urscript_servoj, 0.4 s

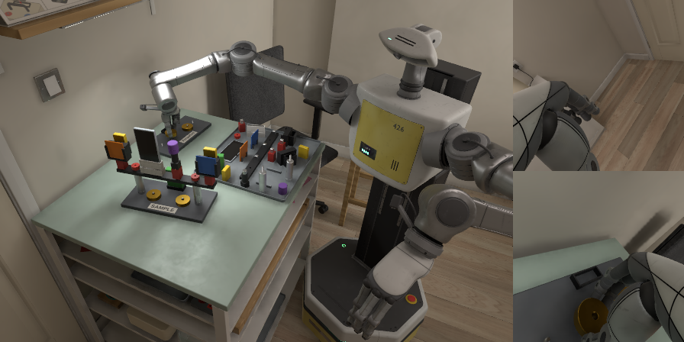R joints 68 89 -83 61 -106 91 -66, 502 -753 62, 3 0 -100, -58 -81 -2, 41, tips 14 22 134, 26 80 135, 7 79 135, -11 46 60. L joints 66 86 -48 126 72 -76 60, 604 338 233, 0 0 -100, -100 0 0, 104, tips 9 10 133, 25 -112 135, 6 -113 135, -11 -113 131. Torso joints 625. Base. Camera 1037 517 872, -49 -63 -61, -79 61 0
servoj([1.1820, 1.5560, -1.4442, 1.0567, -1.8511, 1.5826, -1.1565]) # right
rq_move(154) # right
set_thumb([0.014, 0.022, 0.134]) # right
set_index([0.026, 0.080, 0.135]) # right
set_middle([0.007, 0.079, 0.135]) # right
set_ring([-0.011, 0.046, 0.060]) # right
servoj([1.1453, 1.5005, -0.8415, 2.2072, 1.2637, -1.3293, 1.0434]) # left
rq_move(0) # left
set_thumb([0.009, 0.010, 0.133]) # left
set_index([0.025, -0.112, 0.135]) # left
set_middle([0.006, -0.113, 0.135]) # left
set_ring([-0.011, -0.113, 0.131]) # left
set_torso([0.625])
set_base([0.000, 0.000, 0.0000])

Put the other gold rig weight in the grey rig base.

servoj([1.1727, 1.5544, -1.4453, 1.0577, -1.8497, 1.5721, -1.1499]) # right
rq_move(189) # right
set_thumb([0.016, 0.053, 0.125]) # right
set_index([0.024, 0.064, 0.131]) # right
set_middle([0.006, 0.063, 0.130]) # right
set_base([0.000, 0.000, 0.0004])
